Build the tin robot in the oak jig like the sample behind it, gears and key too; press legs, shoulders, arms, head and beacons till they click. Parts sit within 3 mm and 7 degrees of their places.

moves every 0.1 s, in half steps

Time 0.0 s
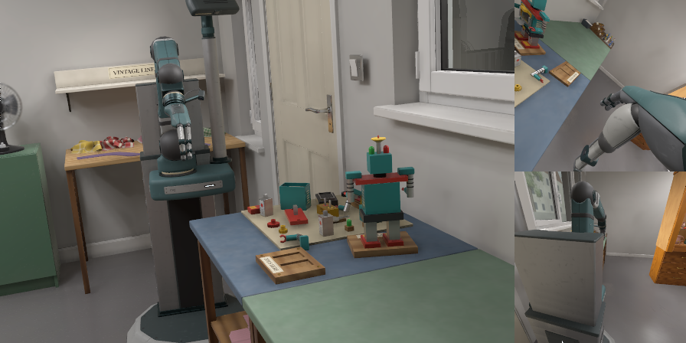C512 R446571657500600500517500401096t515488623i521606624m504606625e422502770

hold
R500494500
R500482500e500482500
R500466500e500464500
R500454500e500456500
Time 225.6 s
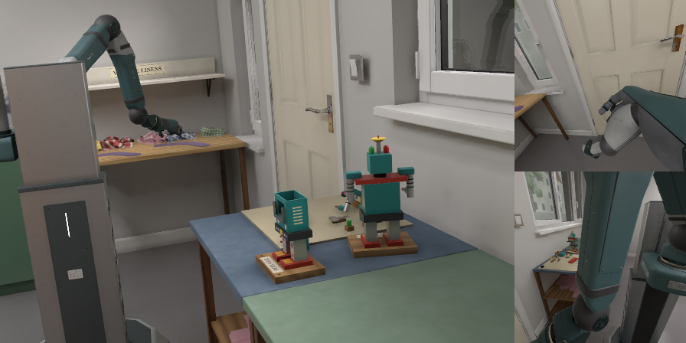C512 R404591881492562578599500510039t515510624i515584625m506544574e365477815

B500500444
R501500498 B500500440
B500500435
B500500430
B500500426
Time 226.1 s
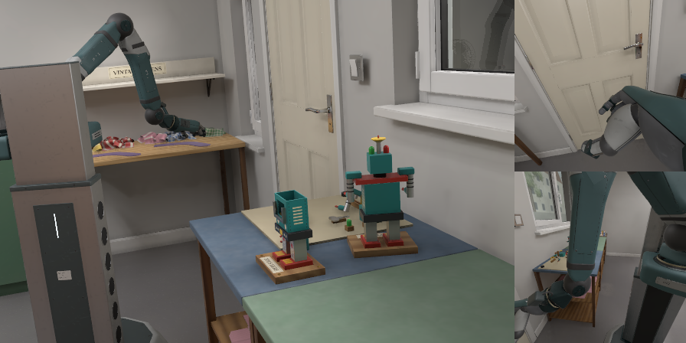C512 R433591859511562578599500487039t515510624i515584625m506544574e380477805

B500500424
B500500421
B500500419
B500500417
B500500416
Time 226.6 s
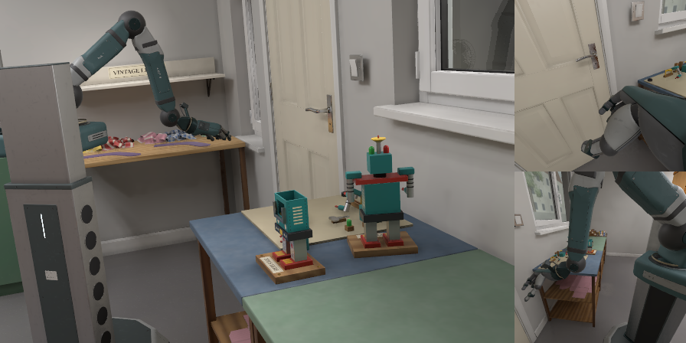C512 R461591823533562571591500458039t515510624i515584625m506544574e394477787

R500500498 B500500416
B500500416
B500500417
B500500418
B500500420
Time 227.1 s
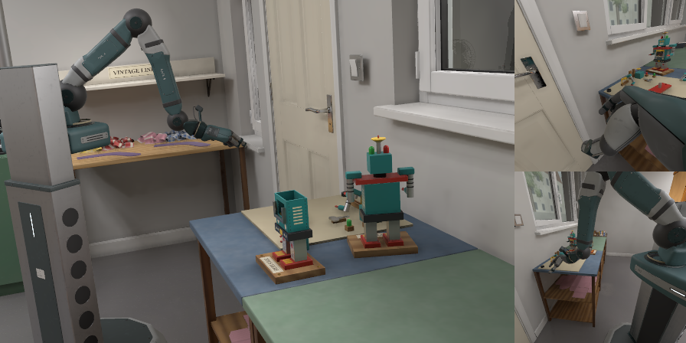C512 R477591777554562557573500431039t515510624i515584625m506544574e403477764

B500500423
B500500426
B500500430
B500500434
B500500439
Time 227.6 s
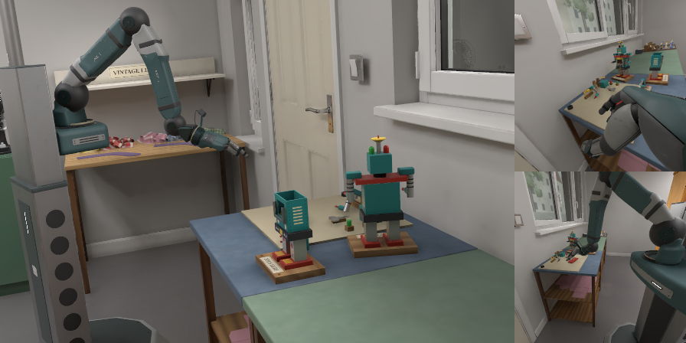C512 R479591735568562540551500414039t515510624i515584625m506544574e404477743

R500500500 B500500444
B500500450
B500500456
B500500461
R500500500 B500500467
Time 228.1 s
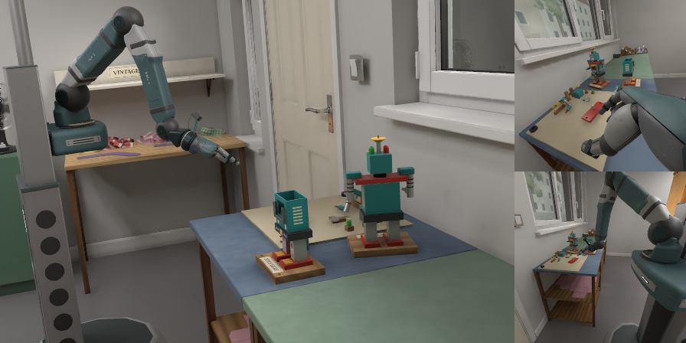C512 R474591708574562527535500406039t515510624i515584625m506544574e401477730

B500500474
B500500482
R500498503 B500500488
hold
B508500499
